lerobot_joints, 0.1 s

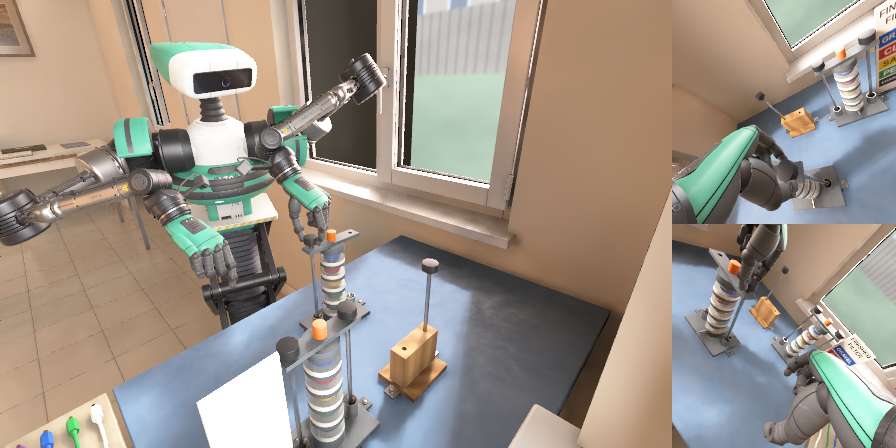R joints 74 53 -65 125 64 -70 29, 453 -74 214, 1 0 -100, 76 64 1, 49, tips 15 3 124, 15 90 125, 6 44 75, -10 40 66, -22 39 59. L joints 140 35 -124 124 83 -83 119, 450 133 254, -1 -1 -100, -79 -61 2, 14, tips 15 -26 124, 15 -67 125, 7 -44 67, -10 -40 60, -21 -40 54. Torso joints 246. Base. Camera 1095 -56 583, -85 33 -41, 38 92 -5
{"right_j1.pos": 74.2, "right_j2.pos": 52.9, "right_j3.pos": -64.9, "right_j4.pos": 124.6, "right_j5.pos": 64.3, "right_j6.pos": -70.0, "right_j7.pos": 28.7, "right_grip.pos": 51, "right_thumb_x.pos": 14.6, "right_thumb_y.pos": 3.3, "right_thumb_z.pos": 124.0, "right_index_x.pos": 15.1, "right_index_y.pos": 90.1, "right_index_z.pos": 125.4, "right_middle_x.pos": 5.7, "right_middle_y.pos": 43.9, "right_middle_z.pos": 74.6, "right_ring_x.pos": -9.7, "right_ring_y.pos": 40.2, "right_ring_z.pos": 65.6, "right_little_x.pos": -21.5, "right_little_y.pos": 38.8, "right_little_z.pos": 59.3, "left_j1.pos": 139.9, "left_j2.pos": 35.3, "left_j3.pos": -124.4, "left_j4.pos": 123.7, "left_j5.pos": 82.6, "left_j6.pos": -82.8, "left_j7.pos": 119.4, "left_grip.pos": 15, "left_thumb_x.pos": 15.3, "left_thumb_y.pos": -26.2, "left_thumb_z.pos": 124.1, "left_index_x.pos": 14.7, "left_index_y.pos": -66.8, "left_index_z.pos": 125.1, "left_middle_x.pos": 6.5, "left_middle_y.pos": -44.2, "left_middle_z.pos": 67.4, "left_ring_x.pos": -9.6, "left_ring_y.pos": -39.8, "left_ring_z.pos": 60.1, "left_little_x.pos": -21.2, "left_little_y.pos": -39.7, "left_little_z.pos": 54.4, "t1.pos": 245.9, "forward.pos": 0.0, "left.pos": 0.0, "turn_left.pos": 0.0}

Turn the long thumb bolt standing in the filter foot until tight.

{"right_j1.pos": 74.3, "right_j2.pos": 52.8, "right_j3.pos": -64.8, "right_j4.pos": 124.6, "right_j5.pos": 64.4, "right_j6.pos": -70.2, "right_j7.pos": 28.7, "right_grip.pos": 51, "right_thumb_x.pos": 14.7, "right_thumb_y.pos": 3.4, "right_thumb_z.pos": 124.0, "right_index_x.pos": 15.2, "right_index_y.pos": 90.3, "right_index_z.pos": 125.4, "right_middle_x.pos": 5.7, "right_middle_y.pos": 44.0, "right_middle_z.pos": 74.7, "right_ring_x.pos": -9.7, "right_ring_y.pos": 40.2, "right_ring_z.pos": 64.9, "right_little_x.pos": -21.4, "right_little_y.pos": 38.9, "right_little_z.pos": 59.3, "left_j1.pos": 141.1, "left_j2.pos": 49.1, "left_j3.pos": -125.7, "left_j4.pos": 130.6, "left_j5.pos": 73.5, "left_j6.pos": -67.6, "left_j7.pos": 90.5, "left_grip.pos": 0, "left_thumb_x.pos": 17.2, "left_thumb_y.pos": -47.8, "left_thumb_z.pos": 117.2, "left_index_x.pos": 18.1, "left_index_y.pos": -46.2, "left_index_z.pos": 118.4, "left_middle_x.pos": 6.5, "left_middle_y.pos": -44.3, "left_middle_z.pos": 64.4, "left_ring_x.pos": -9.6, "left_ring_y.pos": -40.8, "left_ring_z.pos": 57.1, "left_little_x.pos": -21.2, "left_little_y.pos": -40.7, "left_little_z.pos": 52.4, "t1.pos": 245.3, "forward.pos": 0.1, "left.pos": 0.0, "turn_left.pos": 0.0}
